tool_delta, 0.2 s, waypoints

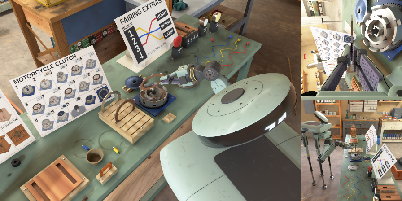R 54 834 949, -82 47 33, 42 88 -22, 3. Base. Camera 1837, -1 72 70, 100 1 0

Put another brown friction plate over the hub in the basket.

R521535513524495494497
